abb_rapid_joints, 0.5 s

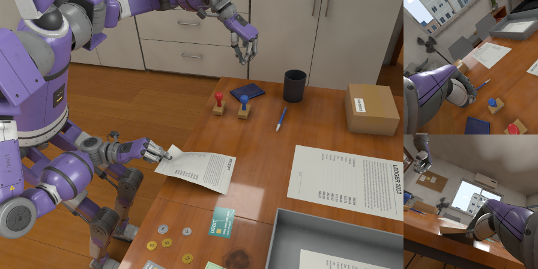R joints 44 38 -84 123 -78 -77 107, 388 -32 786, 81 22 -55, 58 -10 81, 0, tips 13 39 125, 17 51 126, 6 43 68, -10 41 60. L joints 98 70 -55 112 69 -72 30, 540 290 951, 0 0 -100, -98 17 0, 0, tips 15 -41 124, 24 -51 125, 7 -51 124, -10 -41 60. Torso joints 347. Camera 751 -635 1465, -29 70 -65, 95 32 -7
T_ROB_R: MoveAbsJ [43.6,38.3,-83.9,123.1,-78.5,-77.4,106.8], vmax, fine, tool0;
T_ROB_R: g_MoveTo 0.0;
T_ROB_R: Set_thumb [13.3,39.3,125.0];
T_ROB_R: Set_index [17.0,51.2,125.6];
T_ROB_R: Set_middle [6.2,43.4,67.6];
T_ROB_R: Set_ring [-10.0,41.2,59.9];
T_ROB_L: MoveAbsJ [98.4,70.0,-54.7,112.1,69.4,-72.3,29.9], vmax, fine, tool0;
T_ROB_L: g_MoveTo 0.0;
T_ROB_L: Set_thumb [14.9,-41.3,123.5];
T_ROB_L: Set_index [23.8,-50.7,124.6];
T_ROB_L: Set_middle [6.5,-51.1,124.4];
T_ROB_L: Set_ring [-9.8,-41.0,59.9];
Set_torso [346.8];

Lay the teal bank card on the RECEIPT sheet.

T_ROB_R: MoveAbsJ [43.1,37.6,-84.4,119.3,-79.8,-77.2,110.0], vmax, fine, tool0;
T_ROB_R: Set_thumb [15.3,38.2,124.0];
T_ROB_R: Set_index [16.0,55.2,125.6];
T_ROB_R: Set_middle [6.2,43.4,71.6];
T_ROB_R: Set_ring [-10.0,40.2,63.9];
T_ROB_L: MoveAbsJ [98.4,70.0,-54.7,112.0,69.5,-72.3,29.8], vmax, fine, tool0;
T_ROB_L: Set_thumb [15.0,-43.4,122.8];
T_ROB_L: Set_index [23.5,-50.2,124.6];
T_ROB_L: Set_middle [6.4,-50.3,124.3];
T_ROB_L: Set_ring [-9.9,-41.0,60.0];
